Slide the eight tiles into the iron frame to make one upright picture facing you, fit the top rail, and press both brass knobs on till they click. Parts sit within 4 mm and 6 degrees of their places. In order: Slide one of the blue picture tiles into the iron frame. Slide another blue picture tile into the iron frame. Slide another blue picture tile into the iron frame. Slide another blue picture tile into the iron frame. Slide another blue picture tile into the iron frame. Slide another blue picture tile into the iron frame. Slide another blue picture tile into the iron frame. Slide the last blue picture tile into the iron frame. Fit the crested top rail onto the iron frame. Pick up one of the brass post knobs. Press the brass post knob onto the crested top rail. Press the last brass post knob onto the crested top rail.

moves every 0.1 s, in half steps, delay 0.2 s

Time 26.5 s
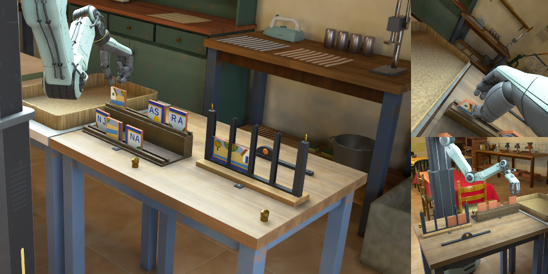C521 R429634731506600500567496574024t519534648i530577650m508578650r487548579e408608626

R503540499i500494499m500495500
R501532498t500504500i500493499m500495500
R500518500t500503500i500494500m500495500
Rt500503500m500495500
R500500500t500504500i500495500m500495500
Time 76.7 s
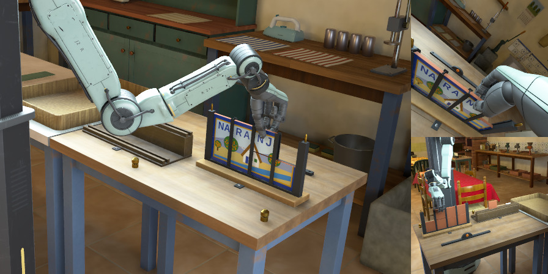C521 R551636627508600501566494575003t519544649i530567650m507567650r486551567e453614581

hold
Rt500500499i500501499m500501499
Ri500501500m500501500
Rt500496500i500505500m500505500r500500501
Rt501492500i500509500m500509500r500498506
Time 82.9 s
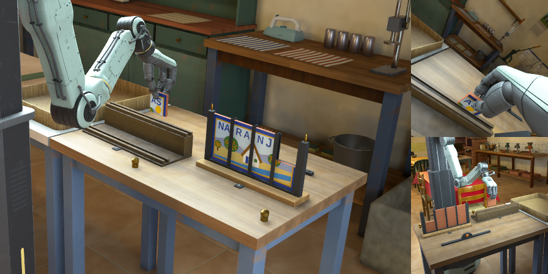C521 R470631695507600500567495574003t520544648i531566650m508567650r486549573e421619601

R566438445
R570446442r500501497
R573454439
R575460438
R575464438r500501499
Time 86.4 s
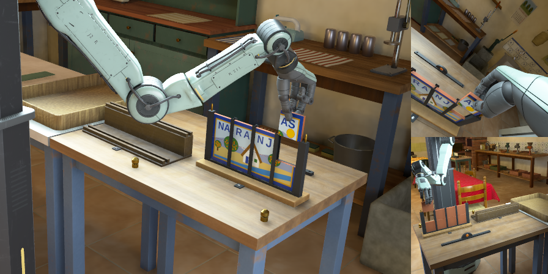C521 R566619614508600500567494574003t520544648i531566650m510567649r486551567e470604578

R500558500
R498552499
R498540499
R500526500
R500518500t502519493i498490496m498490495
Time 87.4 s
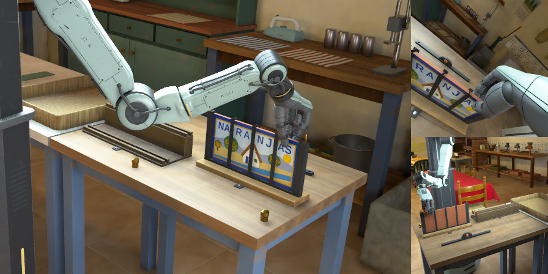C521 R566636614508600500567494574007t520542649i531568650m510568650r486551567e464608577

Rt500498500i500503500m500503500
Rt500493500i500508500m500508500r500499503
Rt500491500i500509500m499510500r500497507
Rt500494500m499507500r500497508
Rt500498500m499502500r500498507
Ri499501500m499500500r500500505
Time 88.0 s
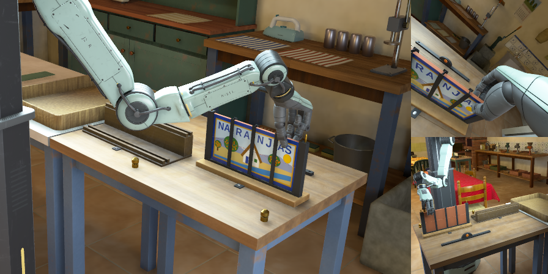C521 R566636614508600500567494574020t520536648i531575650m510575650r486550571e464608577

Rr500500504
hold
Rr500500501
hold
hold
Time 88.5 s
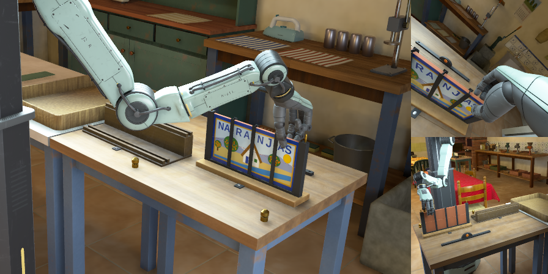C521 R566636614508600500567494574025t520534648i530578650m508578650r486548580e464608577

R500476500
R499452502t500498500i500502500m500502500
R499444508t500497500i500503500m500503500
R497450520m500503500
R497464545502498501500
R495482573t500499500
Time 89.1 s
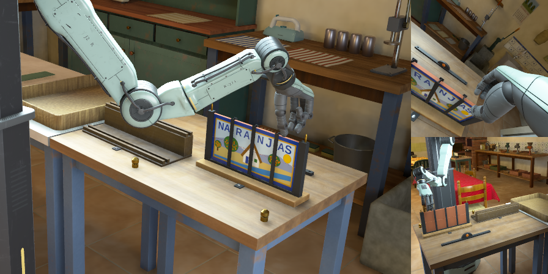C521 R566627615508600500567494574029t520532648i530580650m508580650r486548580e466606578

R493506591501500503500
R492520601
R492534601502500501500
R492542599
R491548597504500501500
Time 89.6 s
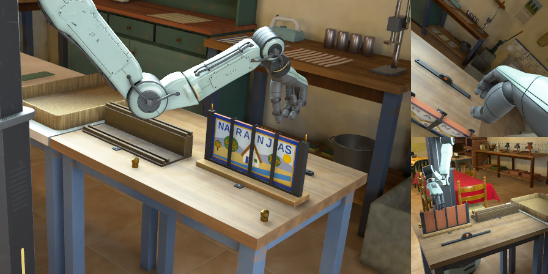C521 R564626638507600501567494574031t520531648i530581650m508581650r486548580e468603587

R492552595
R493556591
R494560587503500499500
R494568583504500501500
R495572575
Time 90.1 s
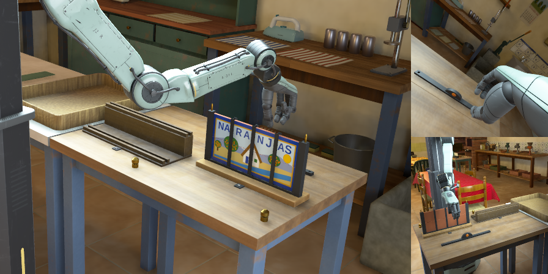C521 R563641664505600503567494574031t520531648i530581650m508581650r486548580e467601598

R494570557503500499500
R497560537
R498544516
R501528504503500499500
R500516500
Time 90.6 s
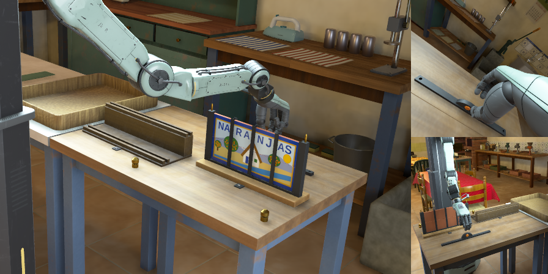C521 R561659681504600504567494574031t520531648i530581650m508581650r486548580e469595608

hold
hold
hold
R501512498
R501524498t500501500i500498500m500498500
R500532500t500504500i500495500m500495500
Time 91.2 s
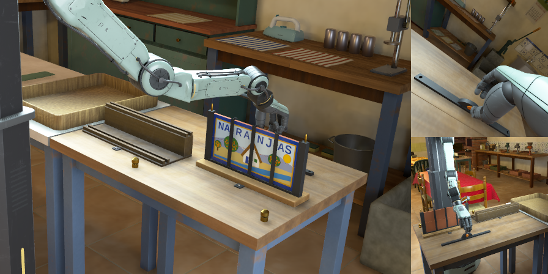C521 R561661681504600505567493574031t520531648i530581650m508581650r486548580e470595608

R500534500
R500528500t500504500i500495500m500495500
R500520500t500503500i500495500m500495500
Rt500503500i500495500m500495500
Rt500503500i500495500m500495500
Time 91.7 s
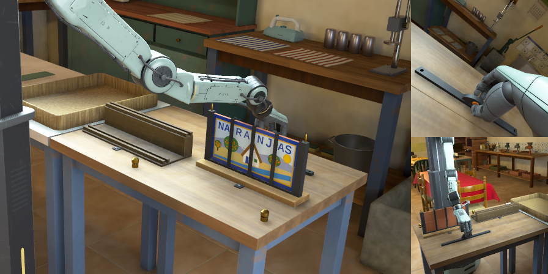C521 R561669681504600505567493574022t520535648i530576650m508576650r486548580e471593609

Rt500503500i500494500m500495500
Rt499504500i500494500m500495500
Rt499500500i500499500m500499500
R500502500t501510497i499496498m500496498r500500499
Rt502519493i498492496m499493495r500500496
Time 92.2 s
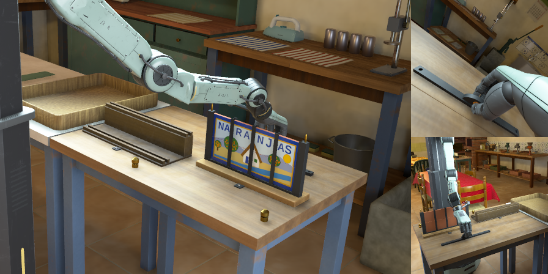C521 R561670681505600505567493574012t520537649i531569651m508569650r486548580e472593609

Rt503525491i498488495m499489494
Rr500500496
Ri498487495r500500497
R498496499r500500497
R499476497m499489495r500501497
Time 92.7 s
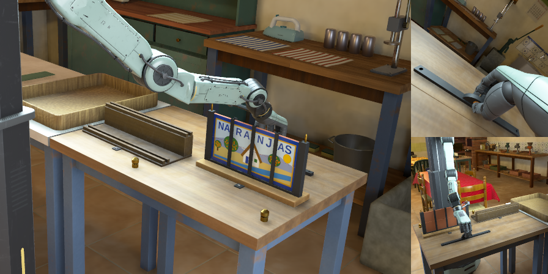C521 R561671681504600505567493574009t520540648i531568650m508568649r486548575e472592609

R498452493
R494438481r500501497
R490434469
R486430461m500489495r500501497
R485426454
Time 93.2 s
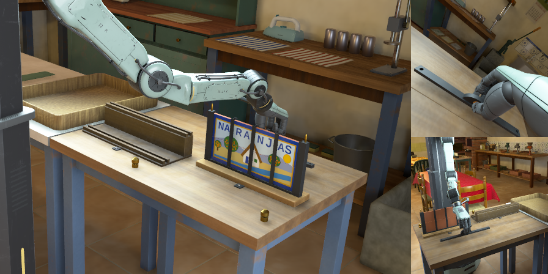C521 R561662679505600505567493574009t520540648i531568650m507568649r486549571e468597606

R483424447
R479420439r500502499
R477418432
R478420431
R477424428
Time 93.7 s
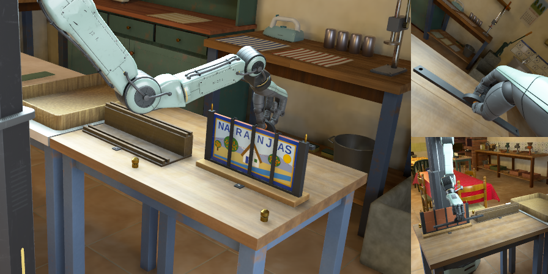C521 R556641665505600505567492574009t520540648i531568650m508568649r486551568e462605598

R476426425
R476428425
R477438428
R479454435
R482478449
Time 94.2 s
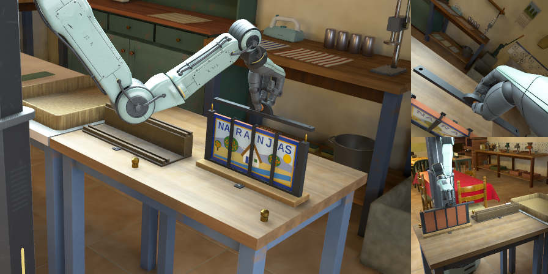C521 R549620645506600506567492574009t520540648i531568650m508568649r486552567e460609590

R489498464
R494514481499502502500
R498518493
R501514498
hold
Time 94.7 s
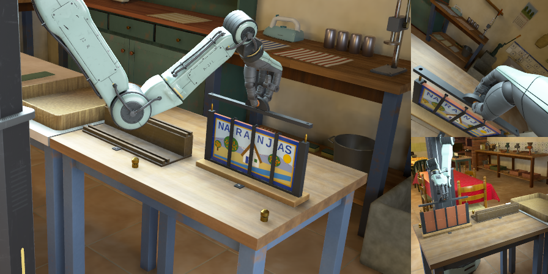C521 R544616633505600505567493574009t520540648i531568650m508568649r486552567e457611584

hold
hold
R500500500
R500504500503500499500
R500510500503500497500
R500510500
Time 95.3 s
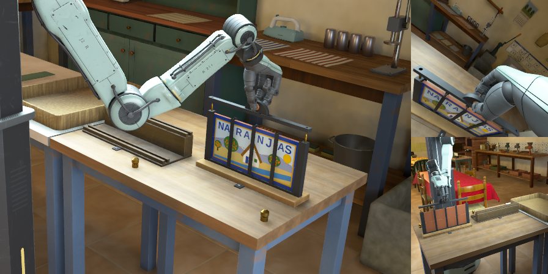C521 R545617633505600505567493574009t520540648i531568650m508568649r486552567e457611584

R500510500
R500510500
R500510500
R500510500
R500510500
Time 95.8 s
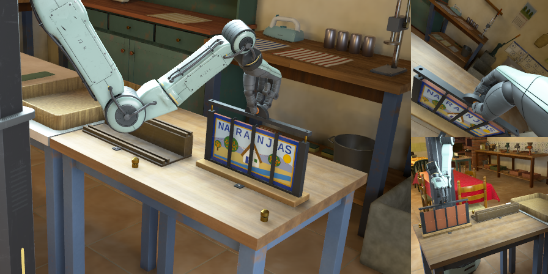C521 R545621633506600507567491573009t520540648i531568650m508568649r486552567e455612583

R499510502
R499510502
R500510500
R498510499
R498510499
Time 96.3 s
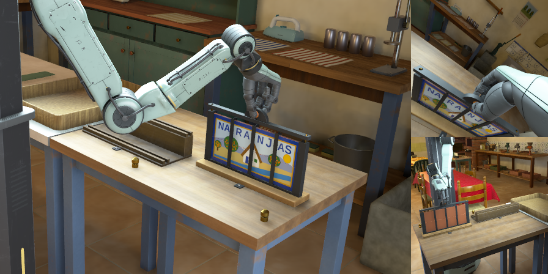C521 R545623633506600507567491573009t520540648i531568650m508568649r486552567e454613583

R500508500
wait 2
Rt502512497i498493498m500495498
R500500500t500499500i500499500m500499500
Ri500501500m500501500
R500500500
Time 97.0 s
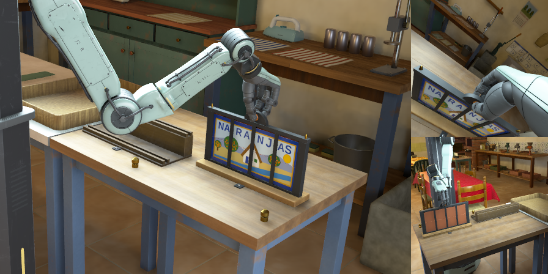C521 R545625633506600507567491573009t520540648i531568650m508568649r486552567e453613583

Rt500500499i500501500m500501500
Ri500501500m500501500
Rt500496500i500505500m500506500r500500501
Rt500491500i499512499m500513499r500498505
Rt500489501i499513500m500513500r500499506
Rt500493501m500508500r500499506
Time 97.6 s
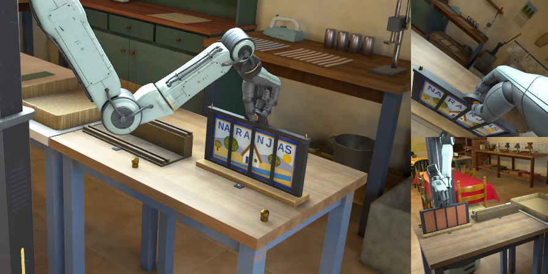C521 R545625633506600507567491573018t520536648i532573650m508573650r486552568e453613583

R500496500t500498501r500499506
R498478499t500501500r500498505
R499458497r500498504
R501452490
R502458475
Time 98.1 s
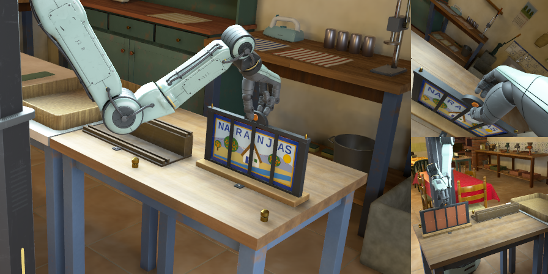C521 R545622633506600507567491573037t520528649i531584650m508584649r486549578e454613583

R505478451r500500501
R507498428499498502500
R508520412
R508538405497500501500
R508552407497500503500
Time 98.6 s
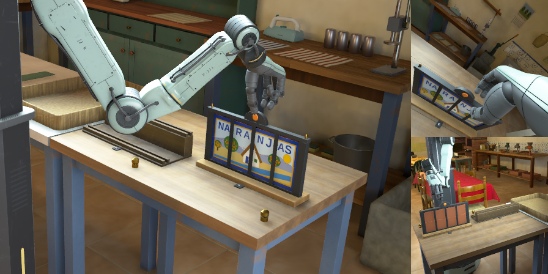C521 R546616620506600507567491574036t520528648i531584650m508584649r486548580e458611580

R506558411
R508564413
R508570418497500501500
R507574422
R506578430497498501500
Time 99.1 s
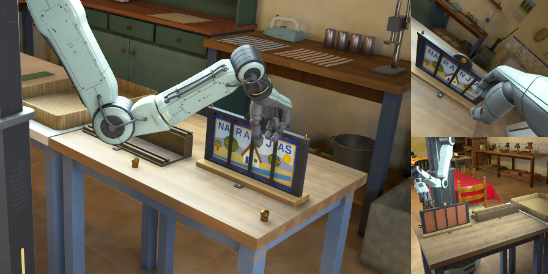C521 R548632595504600505567493574036t520528648i531584650m508584649r486548580e453615569

R505586438
R504588446497500501500
R503580463
R502568477
R499550491496500499500
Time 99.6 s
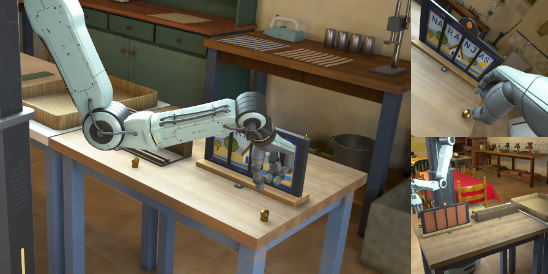C521 R549655577502600504566496575036t520528648i531584650m508584649r486548580e449616563

R499532497
R500514500
R500504500500500500500
hold
R500498500
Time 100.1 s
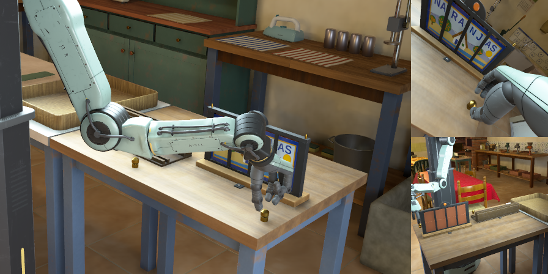C521 R550665575502600503566496575036t520528648i531584650m508584649r486548580e448616563

hold
hold
R499516502t499502500i500496500m500498500
R499532502t499504500i500495500m500496500
R500534500i500494500m500496500
R500528500t500504500i500494500m500496500
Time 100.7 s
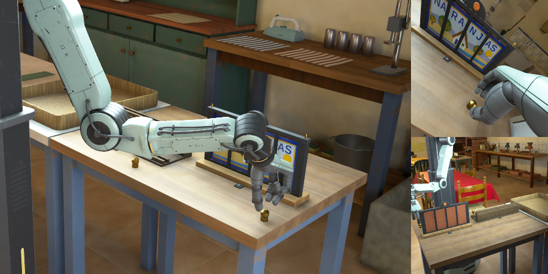C521 R549667575502600503566496575034t520529648i531582650m508583649r486548580e448617563

R500516500t500503500i500494500m500496500
Rt500503500i500494499m500496500
Rt500503500i500494499m500496500
Rt500504500i500495500m500496500
Rt500504500m500496500
